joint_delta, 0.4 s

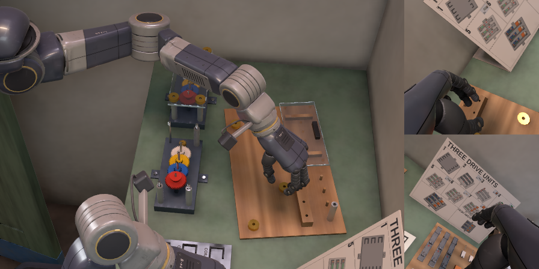R joints 43 84 -38 101 60 -115 34, 492 -240 305, 0 0 -100, 100 0 0, 96, tips 15 -12 123, 21 106 124, 4 106 125, -13 107 122, -28 104 102. L joints 31 80 -74 74 67 -66 14, 632 109 131, 0 0 -100, -89 46 0, 25, tips 15 -27 125, 24 -67 126, 6 -67 125, -10 -41 66, -21 -40 59. Torso joints 545. Base. Camera 523 -634 1166, -5 64 -77, 100 9 1

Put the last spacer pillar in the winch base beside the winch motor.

R500500501500501499500500 L347530550174552550303499t500500500m500500501r500500500l500500499 B500500500
